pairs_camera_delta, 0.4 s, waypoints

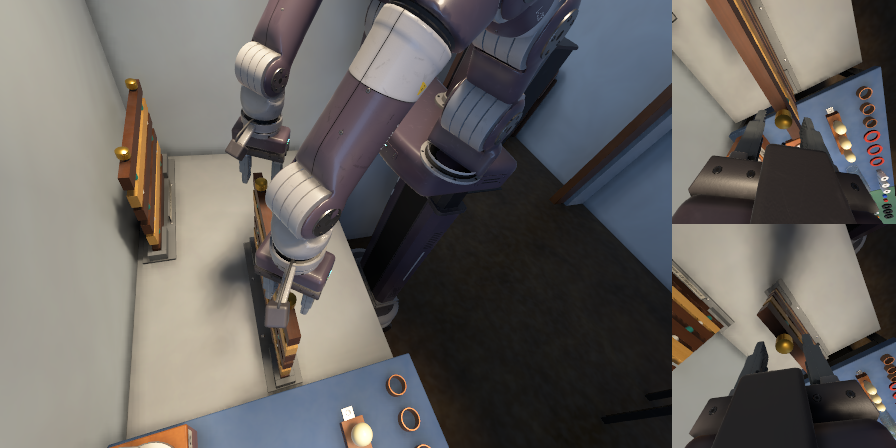R -155 -94 641, -19 62 76, 97 22 7, 50. L -73 114 490, -19 62 76, 92 38 -8, 50. Base. Camera 1522, 19 -62 -76

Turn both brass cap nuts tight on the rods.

R: position x=-5 y=-37 z=+2 rotation rx=+0.6 ry=+0.3 rz=-0.2 | L: position x=+3 y=-56 z=-6 rotation rx=-0.2 ry=-0.3 rz=-0.5 | base forward=+0 left=+0 turn_left=+0.0
